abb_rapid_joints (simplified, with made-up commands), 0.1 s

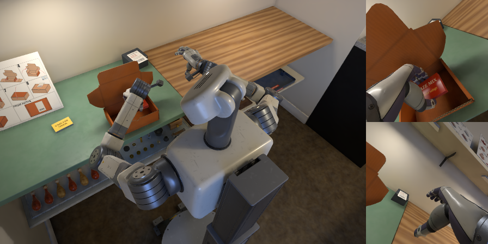R joints 37 53 -28 129 14 -69 52, 590 -253 1090, 64 0 -77, 77 0 64, 92, tips 15 -7 124, 21 100 125, 4 101 125, -13 101 122, -27 97 106. L joints 54 12 -51 98 22 -99 50, 589 11 948, 0 1 -100, -100 5 0, 51, tips 15 -12 124, 21 -77 126, 4 -78 125, -13 -78 121, -27 -73 109. Torso joints 683. Base. Camera -243 343 1873, 51 -38 -77, -57 -82 3
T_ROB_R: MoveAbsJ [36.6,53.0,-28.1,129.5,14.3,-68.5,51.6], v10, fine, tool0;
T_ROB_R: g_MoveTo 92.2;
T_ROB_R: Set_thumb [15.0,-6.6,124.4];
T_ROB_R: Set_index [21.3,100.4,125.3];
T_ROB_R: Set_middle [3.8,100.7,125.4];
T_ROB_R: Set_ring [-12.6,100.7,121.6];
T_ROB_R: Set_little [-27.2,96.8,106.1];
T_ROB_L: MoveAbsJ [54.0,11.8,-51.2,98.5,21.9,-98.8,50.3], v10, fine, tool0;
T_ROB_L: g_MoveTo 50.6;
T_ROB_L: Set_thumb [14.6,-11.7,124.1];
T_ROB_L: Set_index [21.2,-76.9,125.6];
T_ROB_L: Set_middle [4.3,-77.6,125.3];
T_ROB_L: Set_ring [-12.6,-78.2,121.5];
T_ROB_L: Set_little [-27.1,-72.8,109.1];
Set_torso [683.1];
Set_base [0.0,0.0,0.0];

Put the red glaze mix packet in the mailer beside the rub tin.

T_ROB_R: MoveAbsJ [36.6,53.0,-28.1,129.6,14.4,-68.5,51.6], v10, fine, tool0;
T_ROB_R: g_MoveTo 92.0;
T_ROB_R: Set_thumb [15.3,-7.0,124.4];
T_ROB_R: Set_middle [3.7,101.4,125.4];
T_ROB_R: Set_ring [-12.2,101.0,122.1];
T_ROB_R: Set_little [-28.4,100.6,104.3];
T_ROB_L: MoveAbsJ [51.6,12.4,-55.5,95.6,19.9,-92.2,53.4], v300, fine, tool0;
T_ROB_L: g_MoveTo 35.8;
T_ROB_L: Set_thumb [15.6,-36.7,120.1];
T_ROB_L: Set_index [20.8,-63.1,123.3];
T_ROB_L: Set_middle [3.8,-69.8,124.2];
T_ROB_L: Set_ring [-11.6,-75.1,121.5];
T_ROB_L: Set_little [-27.2,-72.6,109.1];
Set_base [-0.1,0.0,0.0];
